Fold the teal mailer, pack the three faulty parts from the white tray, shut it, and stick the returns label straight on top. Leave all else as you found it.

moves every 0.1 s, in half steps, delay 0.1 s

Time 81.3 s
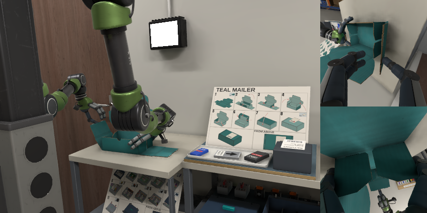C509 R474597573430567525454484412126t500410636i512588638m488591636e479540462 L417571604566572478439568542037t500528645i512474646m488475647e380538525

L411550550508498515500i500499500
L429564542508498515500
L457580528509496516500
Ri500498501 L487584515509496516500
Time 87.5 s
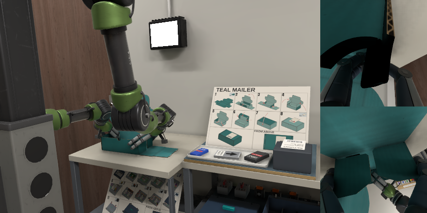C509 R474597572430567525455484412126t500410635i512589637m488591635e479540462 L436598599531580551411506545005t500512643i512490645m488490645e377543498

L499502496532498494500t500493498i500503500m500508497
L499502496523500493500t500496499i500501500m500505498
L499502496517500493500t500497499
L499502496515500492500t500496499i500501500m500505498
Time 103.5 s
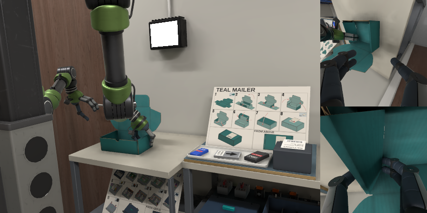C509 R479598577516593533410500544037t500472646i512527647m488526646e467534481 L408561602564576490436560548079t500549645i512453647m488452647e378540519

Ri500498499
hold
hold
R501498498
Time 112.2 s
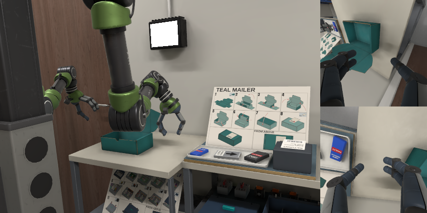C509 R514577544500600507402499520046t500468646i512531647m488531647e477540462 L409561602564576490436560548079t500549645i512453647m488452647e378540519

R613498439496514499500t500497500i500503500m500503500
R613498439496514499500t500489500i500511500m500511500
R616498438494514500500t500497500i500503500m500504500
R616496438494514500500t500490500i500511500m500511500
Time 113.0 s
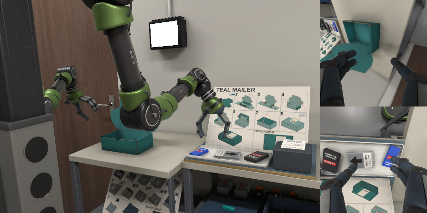C509 R556576523499600501407499537079t500451646i512548647m488547647e488539462 L409561602564576490436560548079t500549645i512453647m488452647e378540519

Rt500487499i500513499
hold
hold
R498498499
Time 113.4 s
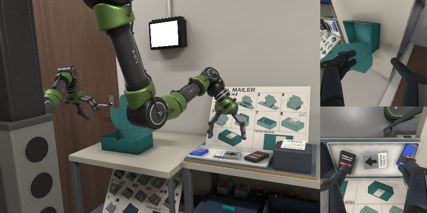C509 R566576517500600500409500541115t500434646i512566647m488565647e492538463 L409561602564577490435560548079t500549645i512453647m488452647e378540519

R501506503
R510538520
R517574537
R516588535
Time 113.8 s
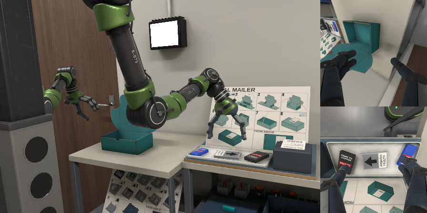C509 R566578519500600500409500540116t500433645i512566647m488566647e492538463 L409561602564577490436560548079t500549645i512453647m488452647e378540519

R509582522
R504562508
R500546500
R497526497
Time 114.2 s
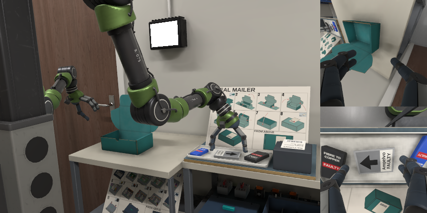C509 R569593524500600500409500540116t500433645i512566647m488566647e494537467 L409561602564577490435560548079t500549645i512453647m488452647e378540519

hold
hold
Rt500504500i500496500m500497500
R500498500t500505500i500495500m500496500
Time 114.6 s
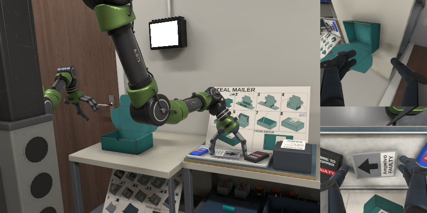C509 R568596524500600500409500540116t500433645i512566647m488566647e494537466 L409561602564577490436560548079t500549645i512453647m488452647e378540519

Ri500495500
Ri500499500m500499500
Rt500506501i500496501m500496500
Rt500505500i500495500
Rt500505500
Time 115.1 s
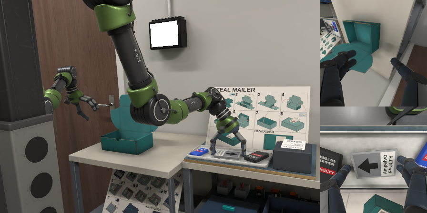C509 R568596524500600500409500540105t500439646i512561647m488562647e494537466 L409561602564577490436560548079t500549645i512453647m488452647e378540519

Ri500496500m500496500
Ri500499500m500499500
Rt500507501i500495501m500496501
Rt500513501i500491501m500492501
Rt500514501i500489501m500490501
Rt500514501i500488501m500489501
Ri500487501
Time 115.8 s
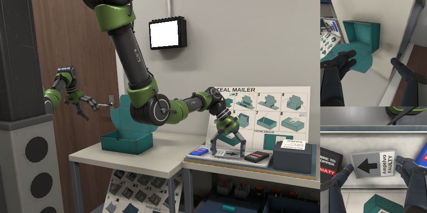C509 R568596524500600500409500540095t500445646i512557647m488557647e494537466 L409561602564577490436560548079t500549645i512453647m488452647e378540519

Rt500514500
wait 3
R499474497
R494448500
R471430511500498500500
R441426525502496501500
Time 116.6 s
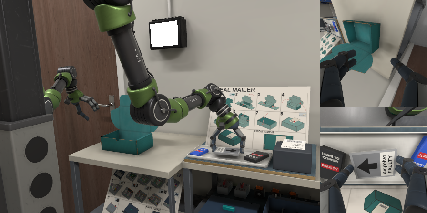C509 R568591524500600500409500540095t500445646i512557647m488557647e494537466 L409561602564577490435560548079t500549645i512453647m488452647e378540519

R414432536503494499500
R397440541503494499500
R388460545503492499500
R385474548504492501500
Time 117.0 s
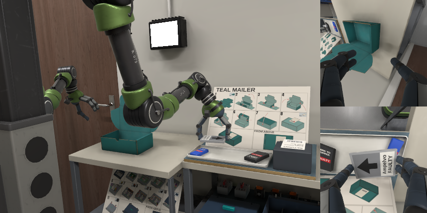C509 R553579531501600502407501537095t500445646i512557647m488557647e489538465 L409561602564577490436560548079t500549645i512453647m488452647e378540519

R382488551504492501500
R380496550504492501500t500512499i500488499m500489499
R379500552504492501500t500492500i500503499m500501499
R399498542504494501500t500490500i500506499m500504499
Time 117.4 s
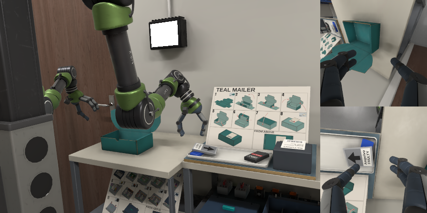C509 R531577540501600504405500532067t500460645i512543647m488545648e483539465 L409561602564577490435560548079t500549645i512453647m488452647e378540519

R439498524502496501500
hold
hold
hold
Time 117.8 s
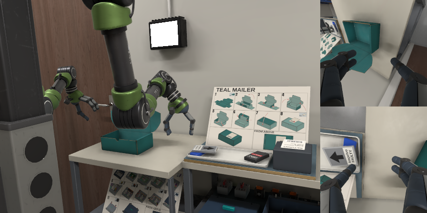C509 R521577545502600505405500530083t500449646i512550646m488550647e479539466 L408561602564576490436560548079t500549645i512453647m488452647e378540519

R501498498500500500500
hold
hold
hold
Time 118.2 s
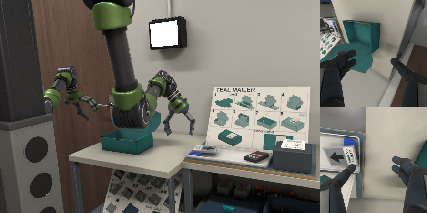C509 R521577545501600505405500530084t500449646i512550646m488550647e479539466 L409561602564577490436560548079t500549645i512453647m488452647e378540519

hold
R531498477t500494500i500505500m500505500
R561496457497502501500t500486500i500514500m500514500
R583494441495504503500t500485500i500515500m500515500
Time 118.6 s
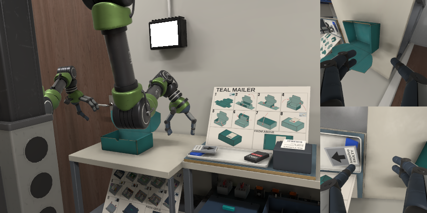C509 R523577543501600505405500530089t500446646i512552647m488552647e480539466 L408561602564576490436560548079t500549645i512453647m488452647e378540519

R586494440
R586494440496504501500
R580494445494502500500
R555494462
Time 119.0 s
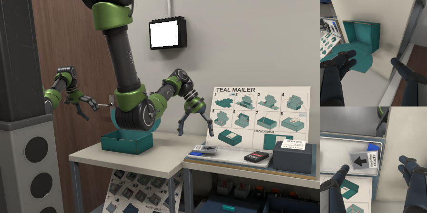C509 R539576533500600502405499532115t500433646i512565647m488565647e483540463 L409561602564576490436560548079t500549645i512453647m488452647e378540519

R526496479
hold
hold
hold
